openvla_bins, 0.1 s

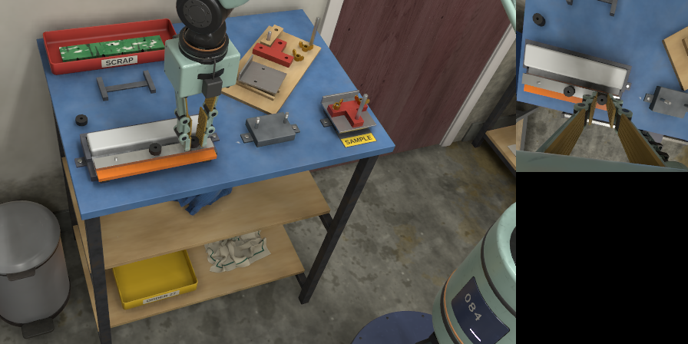R -137 -76 1239, -16 63 76, 87 -27 40, 25. Camera 1869, 15 -63 -76

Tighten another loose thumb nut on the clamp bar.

128 128 128 123 148 153 25
